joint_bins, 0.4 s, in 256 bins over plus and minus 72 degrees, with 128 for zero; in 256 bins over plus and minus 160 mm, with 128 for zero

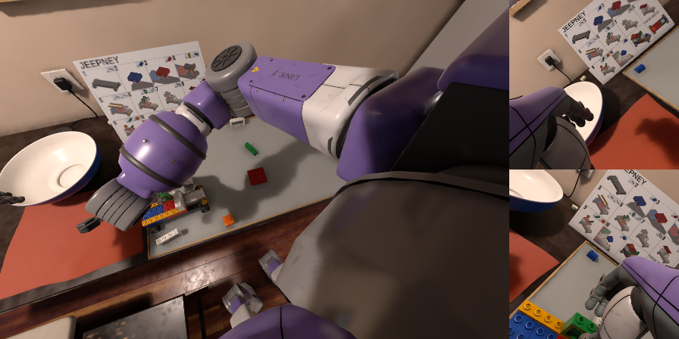R joints 97 8 -108 104 37 -95 122, 439 46 117, 2 -1 -100, 95 -32 2, 29, tips 15 25 125, 24 69 125, 7 68 126, -10 40 65. L joints 97 73 -84 101 86 -46 -2, 515 309 222, 0 0 -100, -87 50 0, 96, tips 15 12 123, 21 -106 124, 4 -106 125, -13 -107 122. Torso joints 466. Base. Head -41 61. Camera 120 -43 585, 37 -32 -87, -66 -75 0

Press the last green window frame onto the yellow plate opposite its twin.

137 155 124 151 125 139 117 76 128 128 128 128 128 128 128 128 128 128 128 128 128 128 128 128 128 128 128 255 128 128 128 128 128 128 128 128 128 128 128 128 128 128 128 128 128 128
